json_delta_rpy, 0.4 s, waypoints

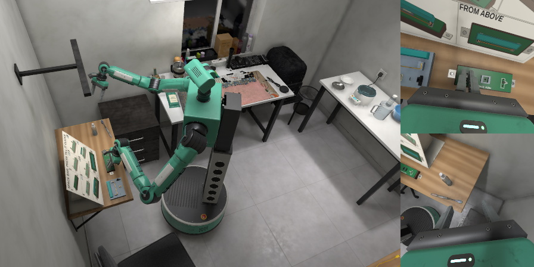R 798 -248 1012, 24 44 -87, 89 -46 1, 70. L 602 207 839, 42 22 -88, 47 -88 1, 6. Base. Camera 94 1255 2459, -3 -66 -75, -99 -8 11

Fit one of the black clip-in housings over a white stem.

{"right": {"position": {"x": -0.4, "y": 0.1, "z": 0.0}, "rotation": {"roll": 0.5, "pitch": -0.4, "yaw": 0.0}}, "left": {"position": {"x": -1.0, "y": -0.1, "z": 0.1}, "rotation": {"roll": 0.2, "pitch": -0.2, "yaw": -0.3}, "grip": 0.17}, "base": {"forward": 0.3, "left": 0.2, "turn_left": 0.0}}
